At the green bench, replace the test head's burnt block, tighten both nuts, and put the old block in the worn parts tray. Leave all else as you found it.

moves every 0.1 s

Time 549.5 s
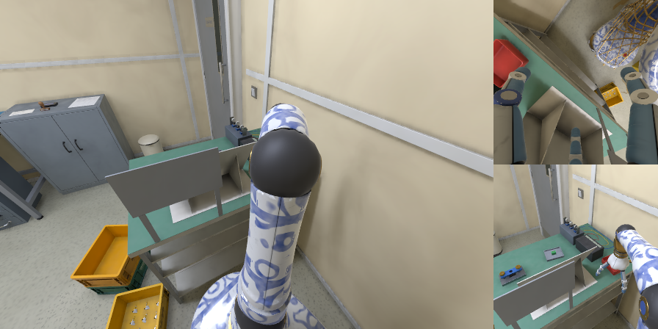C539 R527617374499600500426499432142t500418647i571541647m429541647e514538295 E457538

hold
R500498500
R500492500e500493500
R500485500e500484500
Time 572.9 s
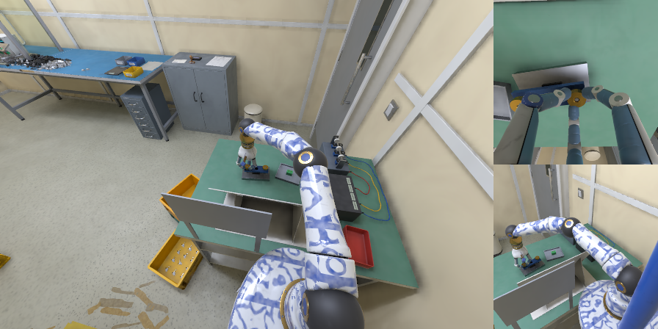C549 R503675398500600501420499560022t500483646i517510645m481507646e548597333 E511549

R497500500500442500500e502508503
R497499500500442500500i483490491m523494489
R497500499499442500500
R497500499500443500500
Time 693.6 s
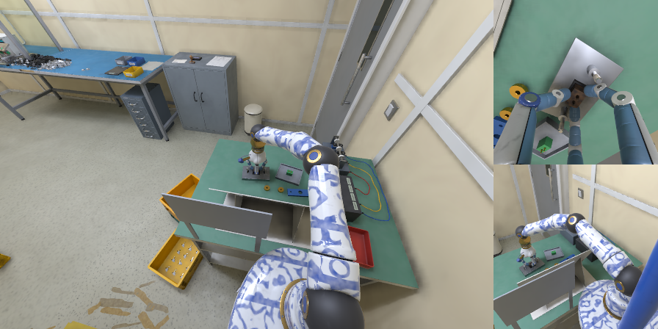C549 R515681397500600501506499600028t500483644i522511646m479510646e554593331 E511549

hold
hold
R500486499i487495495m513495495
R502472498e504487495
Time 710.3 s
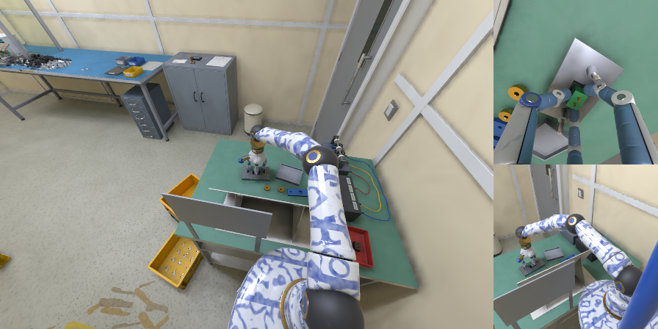C549 R515682397500600501507499600029t500483644i523509646m477510646e554594331 E511549

Rt500497500i502502500m498502500
Rt500491501i506506500m494505500
Rt500490501i506507500m496505500
Rt500491501m498503500
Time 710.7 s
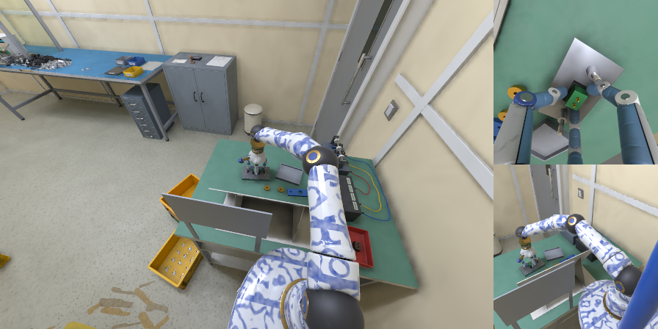C549 R515682397500600501507499600042t500474645i527514646m472514646e554594331 E511549

Rt500495501i500502500m501501500
hold
Rt500499501i498499501
hold
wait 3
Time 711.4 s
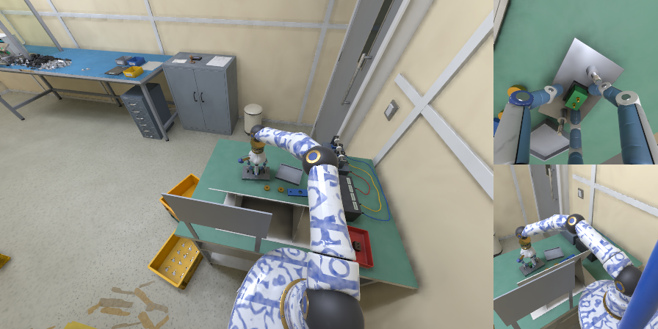C549 R515682397500600501507499600045t500469647i527515647m473515646e554594331 E511549

R500485500t500497500i502501500m498502501
R501471499
R508465496e510482493
R517469492m499501500
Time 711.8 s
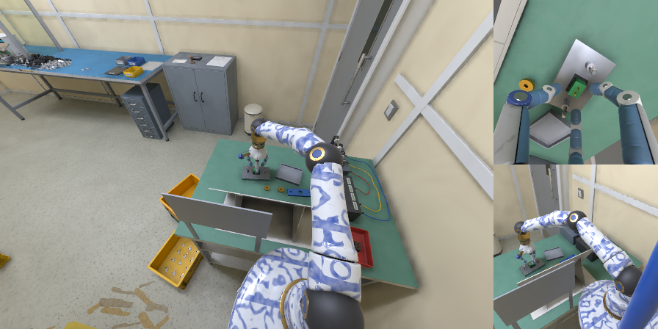C549 R516672396500600501507499600050t500467647i528516647m472516647e556588329 E511549

R529481487
R538493481
R545499477
R549500475499499500500e539483477
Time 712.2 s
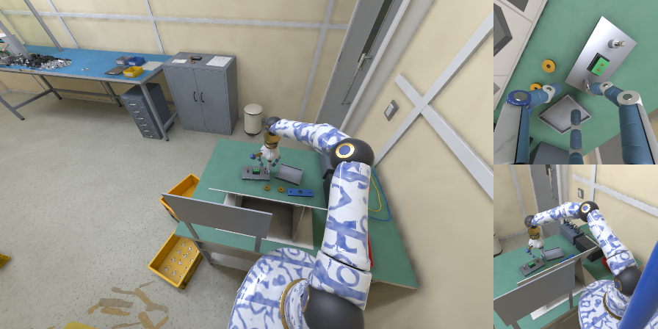C549 R531667389500600501507499600051t500466647i529516647m471517647e569579322 E511549

R551499474e539485475
R551499474e535485473
R551500473e532487472
R549501474e529490472
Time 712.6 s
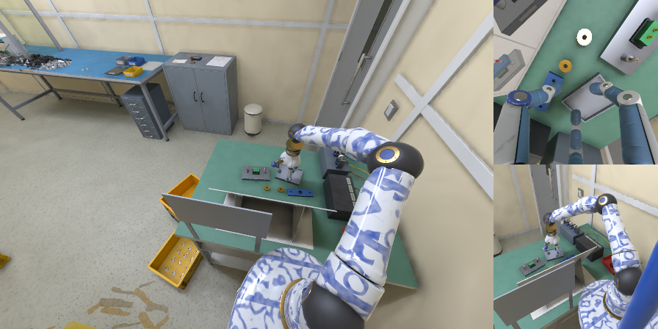C549 R553667378500600501506499600051t500466647i529516647m471517647e585572311 E511549

R545503478e525493476
R538507482e520497482
R526515488e514504491
R514521494
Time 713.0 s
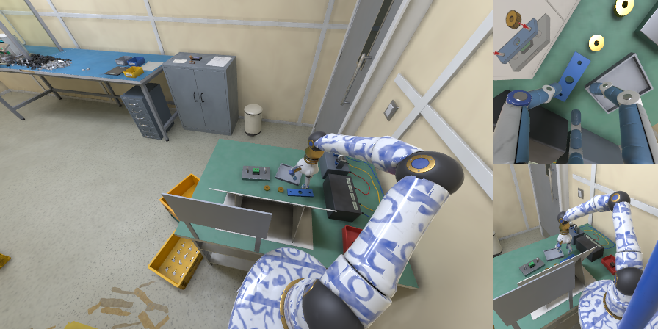C549 R569671370500600501506499600051t500466647i529516647m471517647e594571303 E511549

R505515498
R501506499
hold
hold
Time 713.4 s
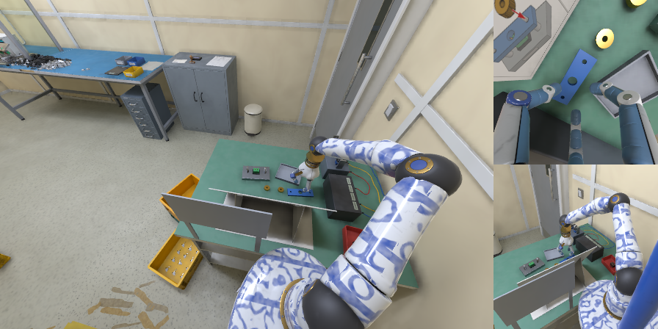C549 R571675369500600500506500600051t500466647i529516647m471517647e595573303 E511549

hold
R499510500t500495500i505503500m496502500
R499521500t500493500i506504500m494503500
R499526501
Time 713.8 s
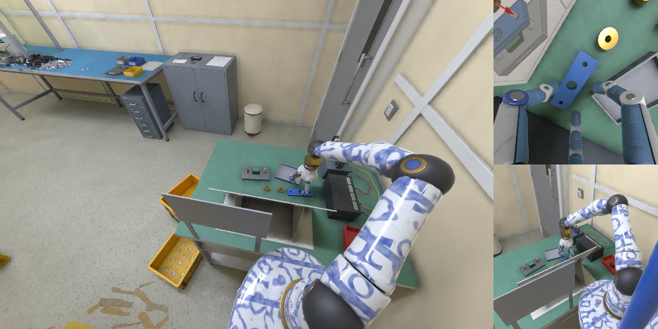C549 R570681369500600500506500600061t500461647i533519647m467519647e595575305 E511549

R499526501
R499521501
R500514501
R501506500
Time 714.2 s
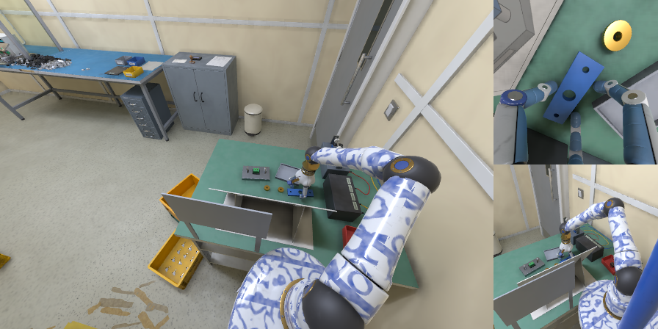C549 R570689370500600500506500600064t500460647i535520647m465520647e594580308 E511549

hold
hold
Rt500503500i497498500m503499500
Rt500505500i495497500m504497500
Rt500505500
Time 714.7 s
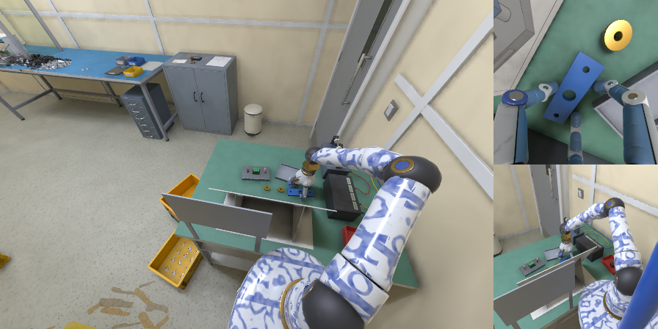C549 R570689370500600501506499600061t500462647i534520647m467519647e594580308 E511549

Rt500500499i495497500m505497500
Rt500498500i495497500m505498500
Rm505498500
Ri495497500m505497500
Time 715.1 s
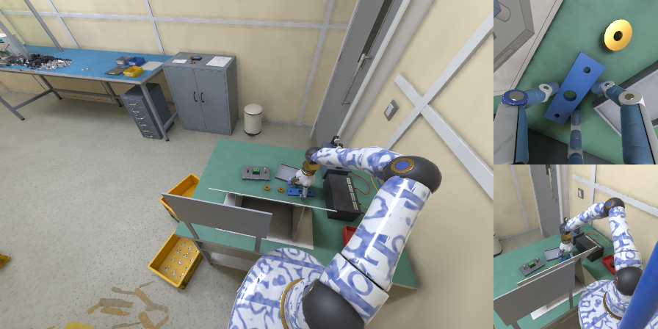C549 R570689370500600501506499600055t500462647i530517647m471517647e594580308 E511549

Ri495497500m505497500
Ri495497500
Ri495497500m505497500
Ri495497500m500499500
Ri495497500m499500500
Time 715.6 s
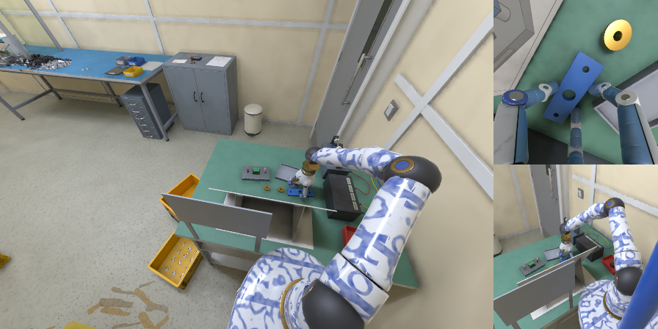C549 R570688370500600501506499600050t500461647i525515647m474515647e594580308 E511549

Ri494497500
hold
Ri494496499
Ri494496499
Ri494496499
Ri494496499
Rt500507499i493495497m508495498
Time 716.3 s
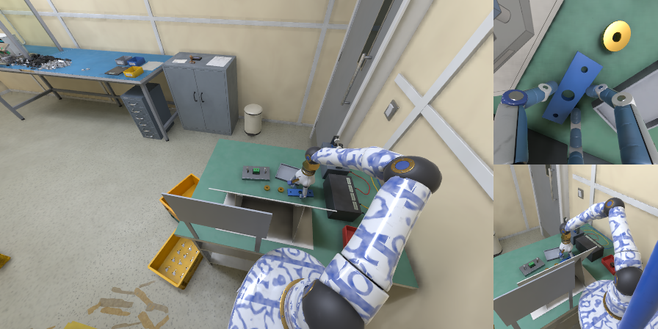C549 R570688370500600501506499600048t500460647i522513647m474515647e595580308 E511549

Rt500513497i486491493m515491494
Rt500518495i481487490m519489491
Ri485487491m514490493
R500498500t500518495i491487494m507490496
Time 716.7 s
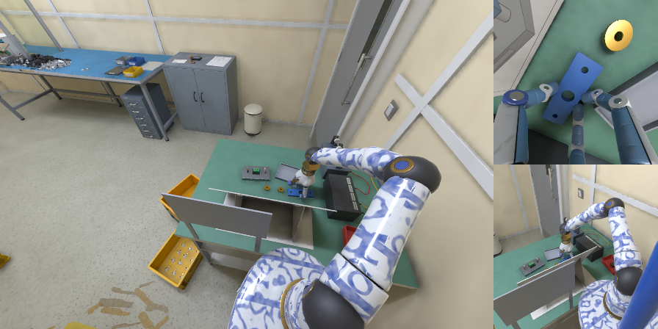C549 R570689370500600500506500600032t500462647i511512643m487512643e594580308 E511549

R500488500i491488494m508491496e502495495
R500475500e502488490
R497462500e498481488
R491454503e493478490
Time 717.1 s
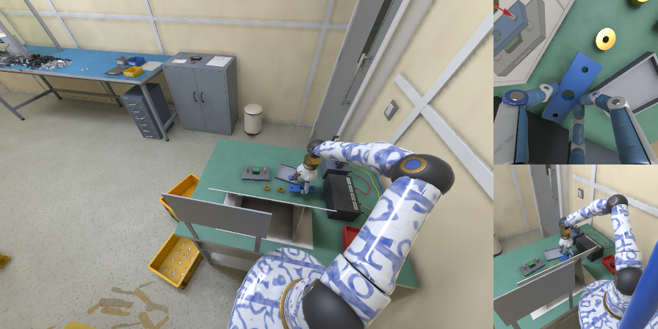C549 R569676370500600501506499600029t500462647i507512643m491512642e594575305 E511549

R479459512i495489495m503491496e486485500
R469470519e480494512
R460483524e476502520
R456490524i496488495m503490496e474507524
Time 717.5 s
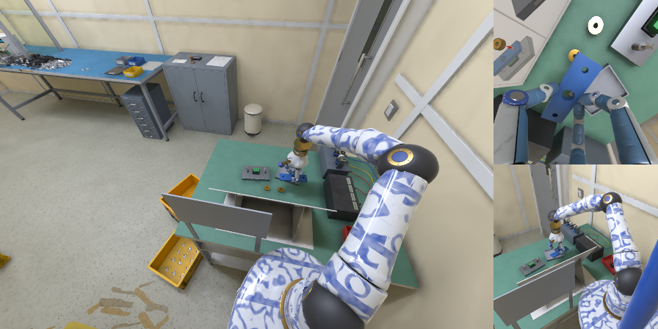C549 R555665378500600500506500600029t500462647i507512643m490512642e587571309 E511549

R455496524e473511525
R456498524e471512524
R456498524e469513523
R456497524e467515522
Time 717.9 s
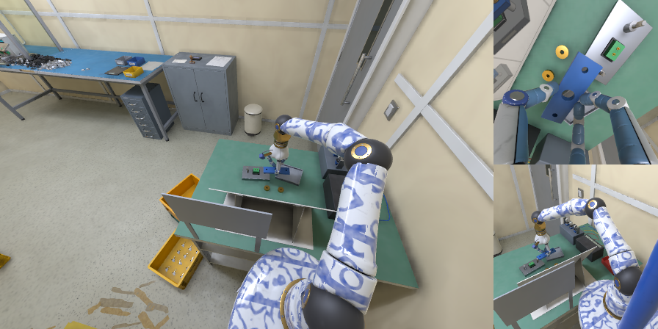C549 R536664388500600500506500600029t500462647i507512642m490512642e574577319 E511549

R456497524i497487495m502489496e465517520
R456497523e462518519
R462502520e465519516
R470508516e471519513
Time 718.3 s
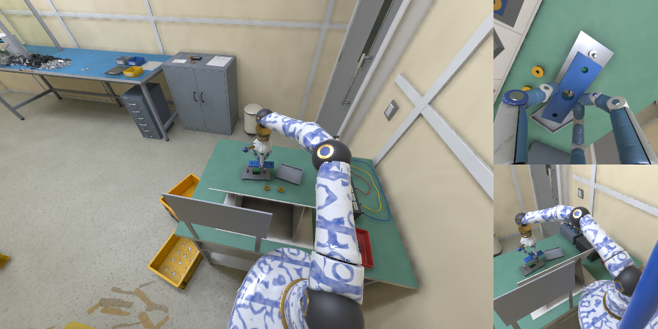C549 R519664398500600499506501600028t500462647i507512642m490512642e558585328 E511549

R481516510
R490520505i498486496m501488497
R497514501
R500504500
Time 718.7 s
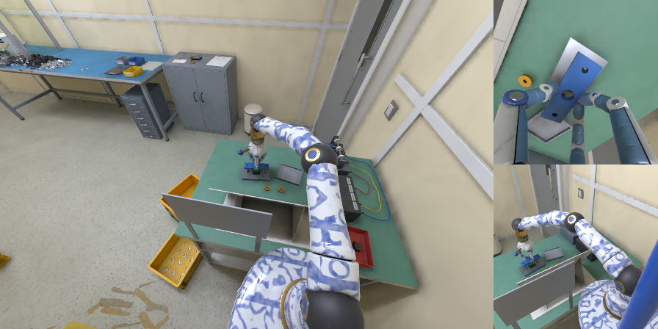C549 R514671399500600500506500600028t500462647i506512643m490511642e552591331 E511549

hold
hold
hold
R501501503i500486496
R501503505500499500500
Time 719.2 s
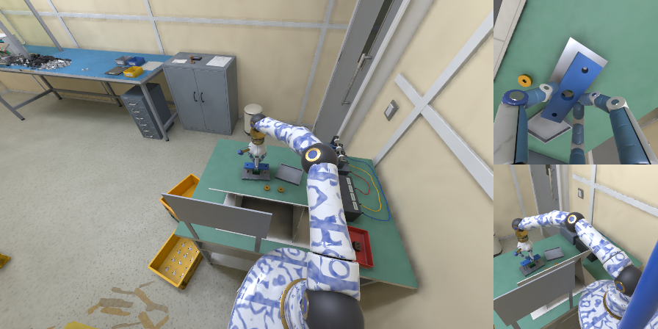C549 R514671400500600500506500600028t500462647i506511643m490511642e552591331 E511549

R500505504500498500500
R500505501
R500505500
R500506500
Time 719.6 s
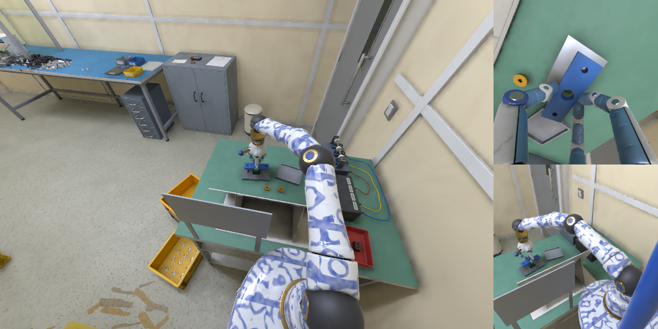C549 R515673401500600500504500600028t500462647i507511643m490511642e551593332 E511549

hold
R500501500i500486496m500489496
hold
hold
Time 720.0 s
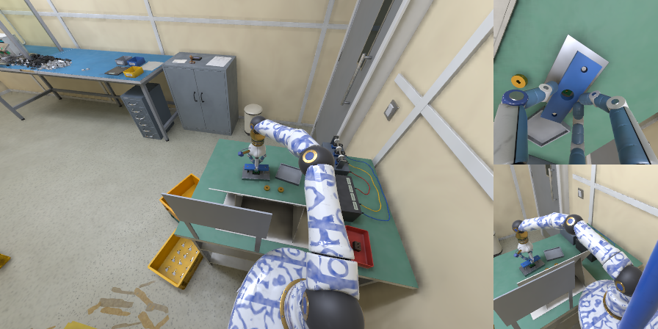C549 R514674401500600500504500600028t500461647i507511642m490511642e551594332 E511549

Ri501486496m499489497
hold
hold
R500504500
R500508500t500519494i502486497m499488498
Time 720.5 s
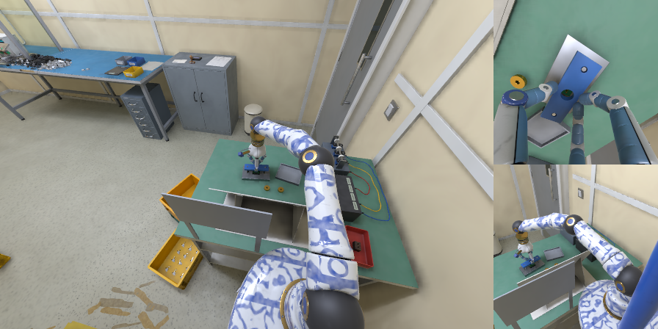C549 R514675401500600500504500600028t500461647i507511642m490511642e551594332 E511549

R500510500
R500509500
R500505500
hold
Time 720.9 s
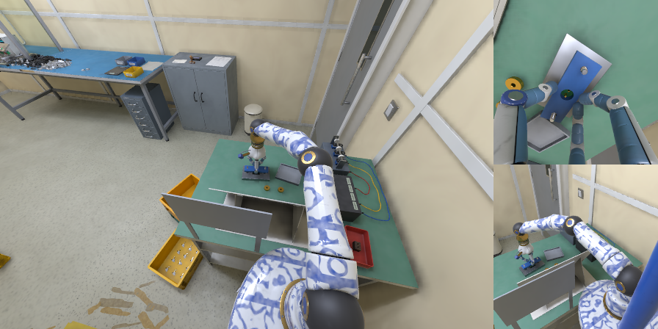C549 R514678401500600500504500600028t500460647i507510642m490510642e551596332 E511549

hold
Rt500510498i500496499m500496499
Rt500501500i500501500m501500500
Rt500499500i501500500m499500500
Rt500498500i502501500m498501500
Rt500498500i503501501m497501501
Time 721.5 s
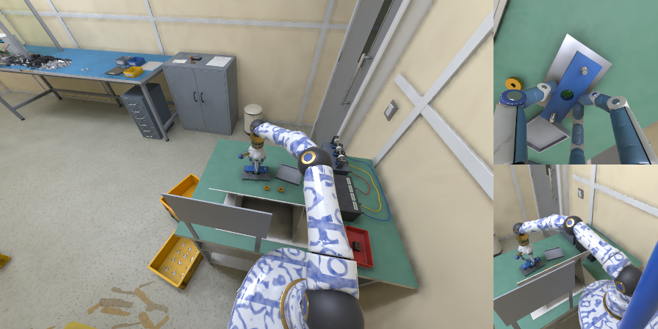C549 R514678401500600500504500600030t500458647i507511642m490511642e551596332 E511549

Rt500498500i504502501m496502501
Rt500492500i517507503m485507503
Rt500491500i524509503m479509503
Rt500494500i522508503m481508503
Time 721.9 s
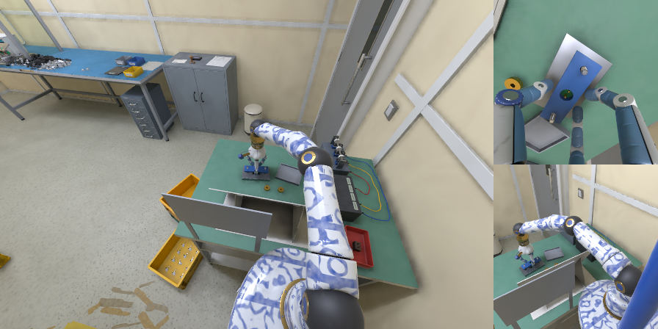C549 R514678401500600500504500600054t500451647i522517645m477516645e551596332 E511549

Rt500499500m487504502
R501493499t500503500i507502501
R501480499500499500500t500504500m497501500
R503473495500489500500t500505500
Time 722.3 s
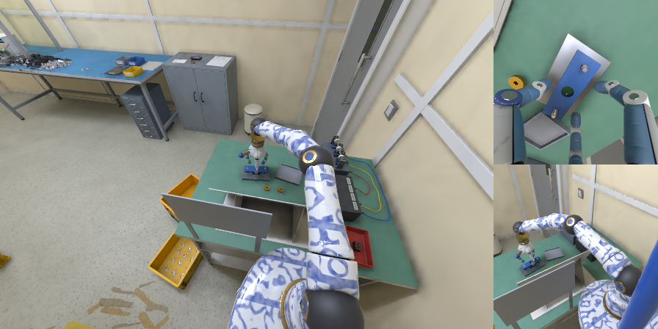C549 R515674401500600500504500600071t500452647i535521646m465520647e551593331 E511549

R506476488500474500500t500505500e518483492
R510485481500461500500t500505500e526484491
R512494477500453500500e529487490
R512499474499448500500e530490489
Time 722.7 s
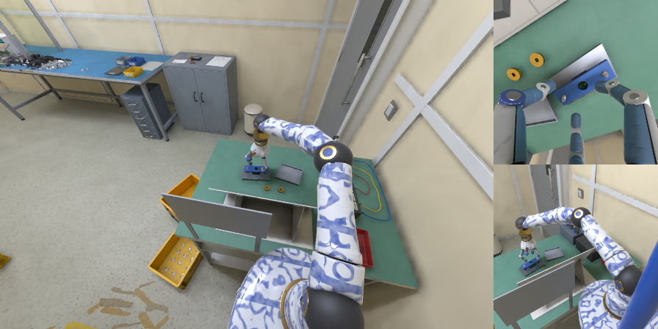C549 R519668394500600501453499588068t500457647i536521647m464521646e561586328 E511549

R512500473499447500500e529492489
R513500473499447500500e529494488
R513500473499447500500e528497488
R513502474499448500500e527499488
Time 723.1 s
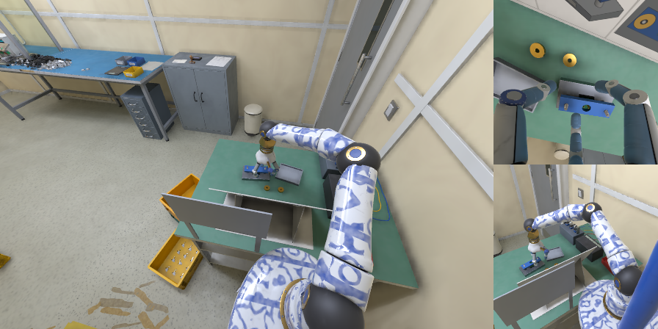C549 R524668383499600501404499528067t500458647i536521647m464521646e574583322 E511549

R512505475499451500500e525502489
R510511480499461500500e519506493
R506520488499476500500e511511499
R503520494499489500500
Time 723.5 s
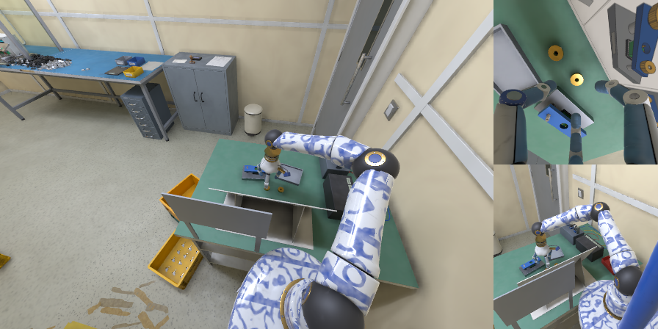C549 R528672375499600500404499471067t500458647i536521647m464521646e582585319 E511549

R501511498
R500502499
hold
hold
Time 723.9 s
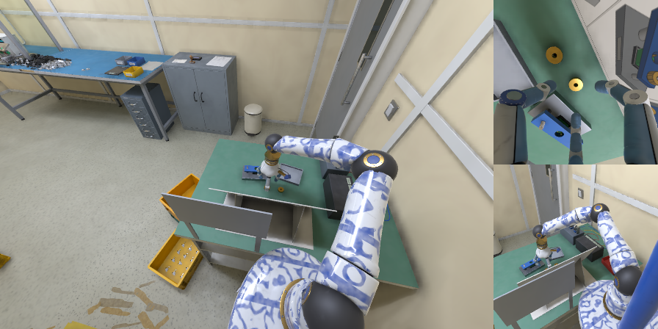C549 R528675374499600500405499469067t500458647i536521647m464521646e583586320 E511549

hold
R499509500t500506500i495497500m504497500
R499519500t500512500i491494500m509494500
R500525500t500503499i496497499m504498499
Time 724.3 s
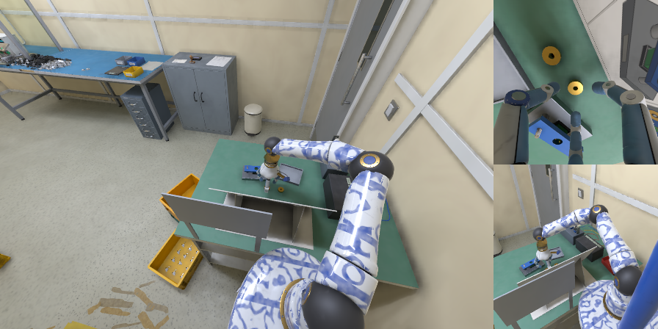C549 R528681374499600500405499469054t500466647i530517647m469518646e582588321 E511549

R500524500t500508497i490494497m511494497
R500519500t500503500i497498500m502499500
R500512501i498499501m502499501e501509503
R501506500t500500501i499500501m501499501
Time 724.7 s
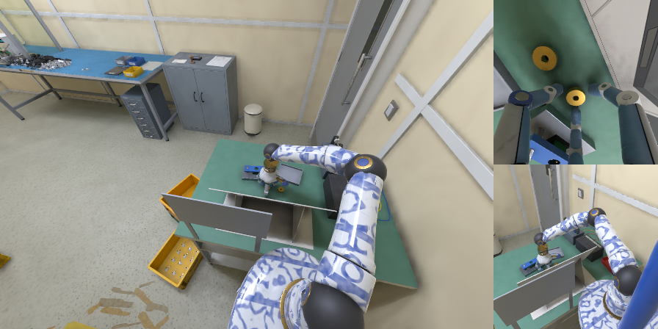C549 R528688374499600500405499469046t500469646i526515646m473516646e582593323 E511549

Rt500507498i490494497m511494497
Rt500502500i498499500m502499500
Rt500499501i503501501m498501501
Rt500499501i501501502m498501502
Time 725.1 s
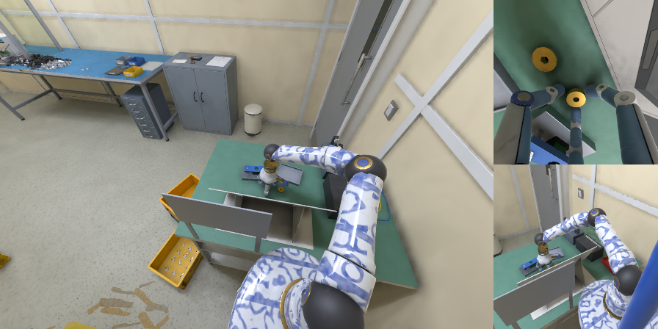C549 R528688374499600500405499469040t500471646i524514646m476514646e582593323 E511549

Rt500504500i497499501m502498501
Rt500505500i496498500
Rt500504500i495497500m504497500
Rt500504500i496497500m504498500
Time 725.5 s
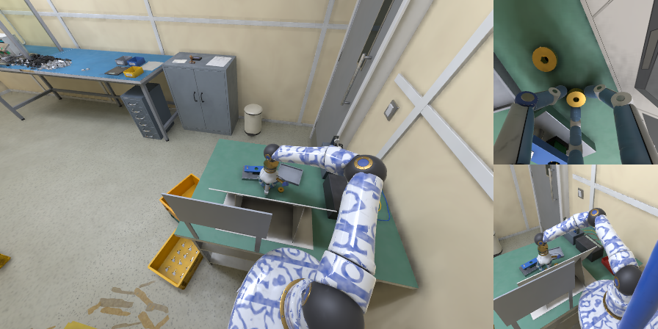C549 R528688374499600500405499469031t500476646i520512647m480511647e582593323 E511549

Rt500504500i496497500m504498500
Rt500504500i499500500m504498500
Rt500504500m501500500
Rt500503499i494497498m505497498
Rt500507496i487492494m511494494
Rt500509496i485491493m514492493
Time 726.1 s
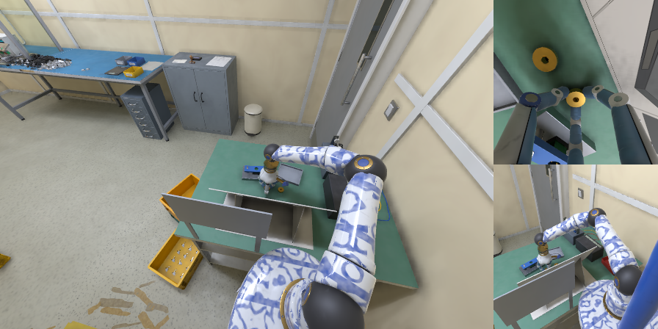C549 R528688374499600500405499469025t500480646i517510647m482510647e582593323 E511549

Rt500509496i487492493
hold
Ri487493493
Rt500510495
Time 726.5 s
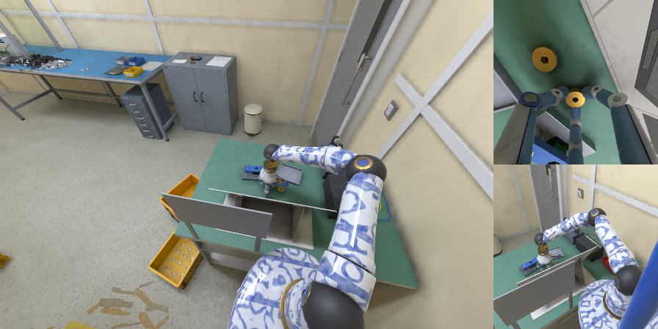C549 R528689374499600500405499469024t500480646i517509646m482510646e582593323 E511549

R500497500i486493493m514493493
R500486500m514492493
R500473501500499500500i486492492m515492492
R497461504500494500500t500511495i485492492e499484494
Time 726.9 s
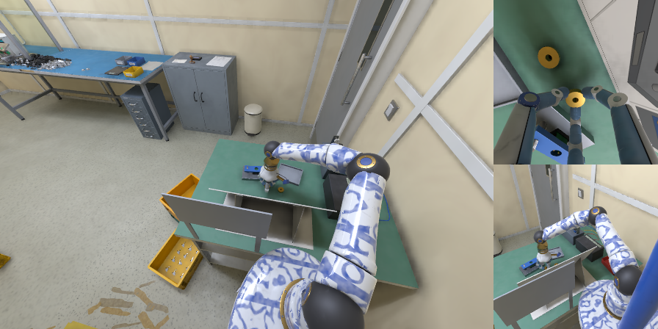C549 R528683375499600500405499468024t500480646i516509646m482510646e582590321 E511549

R492454508500486500500t500512495i484491491m516491491e494485497
R483459515500472500500t500513495i483490491m517491491e486494505
R476470522500458500500e478506513
R472484527500450500500e472515518
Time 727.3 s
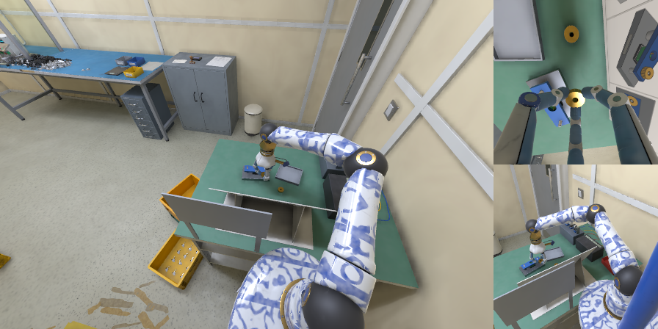C549 R521666381499600500425499434023t500480646i516509646m483510646e577587323 E511549

R472493527500449500500t500513494i483491491m517490491e468518519
R472497527501448500500e466518517
R473499527501449500500e463518515
R475501525501453500500e463519513
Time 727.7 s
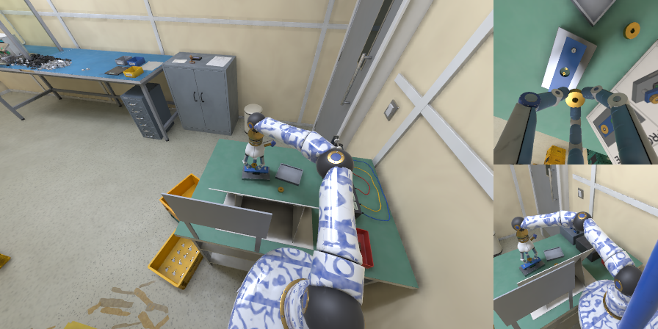C549 R509664392499600498492498400023t500480646i516509646m483510646e562595330 E511549

R479506521501460500500
R486515514502473500500
R492521508502486500500
R497515503
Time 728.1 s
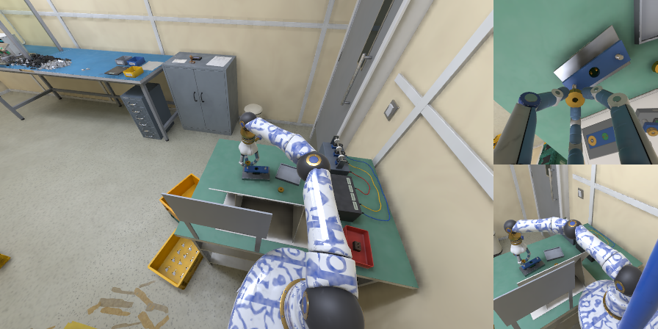C549 R502669398500600498534499406023t500480646i516509646m483510646e551602333 E511549

R500506501501499500500
hold
hold
hold
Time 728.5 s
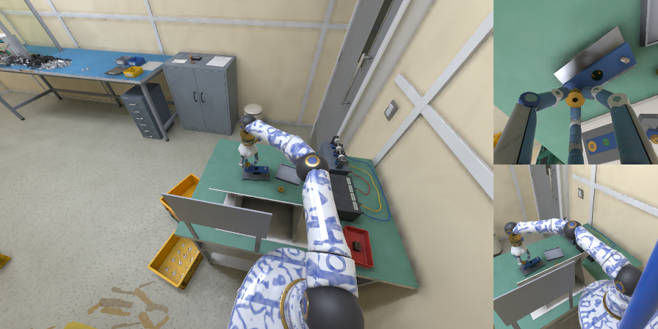C549 R502671399500600499535499406023t500480646i516509646m483510646e552603333 E511549

R500501500
R500504500
R500505500
R500505500
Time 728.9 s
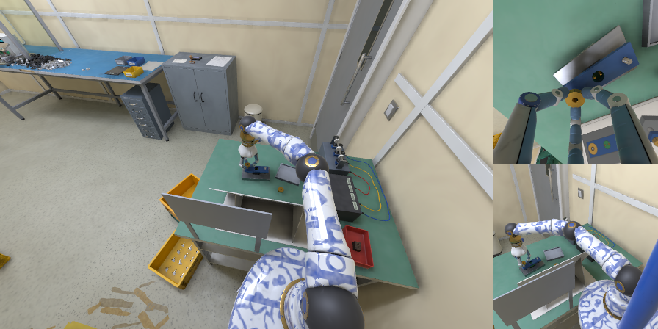C549 R502672399500600499535499406023t500480646i516509646m483510646e552603334 E511549

R501504499
R501504500
R500503500
R500501500i485490492
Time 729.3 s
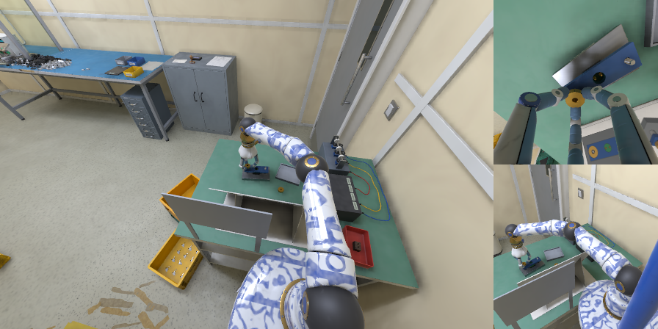C549 R502674399500600499535499406023t500480646i516510646m482510646e552604334 E511549

hold
hold
hold
R500500500500503500500
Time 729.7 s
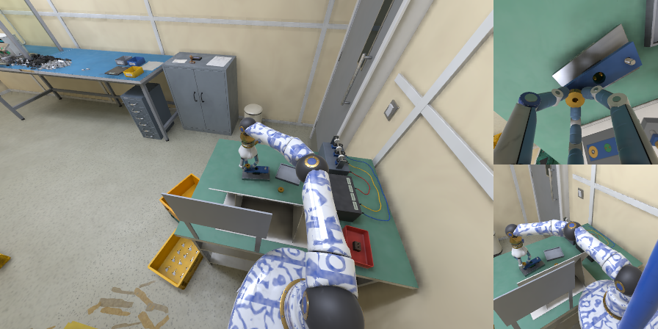C549 R502674398500600499534499406023t500480646i516509646m483510646e552604334 E511549

R500501500500507500500
R499501500500513500500i486490492m516489491
R499501500500519500500
R499500500500529500500e500502500
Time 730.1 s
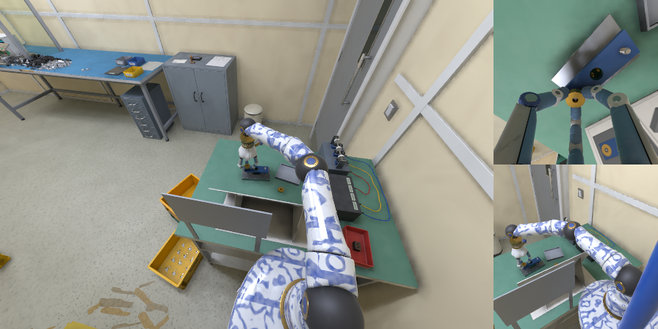C549 R501674399500600499511499401023t500480646i517509646m483510646e551604334 E511549

R500500501500538500500
R500500501500547500500i484492492m515489492
R500500500500554500500
R500500500500557500500e498496500
